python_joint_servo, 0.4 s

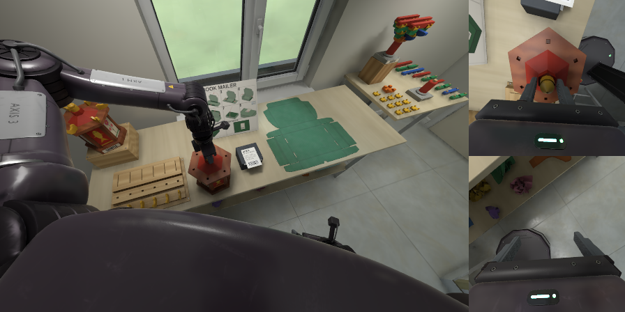R joints -60 5 10 132 -17 -51 18, 230 -260 88, 34 0 -94, 0 -100 0, 110. L joints 101 44 -120 111 -67 0 -79, 427 194 212, 0 0 -100, -80 -59 1, 40. Torso joints 784. Base. Camera 120 15 772, 51 11 -85, 22 -98 0
right.servo_j([-1.044, 0.092, 0.173, 2.310, -0.305, -0.897, 0.307])
right.gripper.move(0.110)
left.servo_j([1.759, 0.774, -2.087, 1.930, -1.163, -0.001, -1.385])
left.gripper.move(0.040)
torso.move(0.784)
base.move(0.000, 0.000, 0.000)

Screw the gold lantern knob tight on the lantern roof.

left.servo_j([1.684, 0.797, -1.989, 1.920, -1.229, -0.035, -0.538])
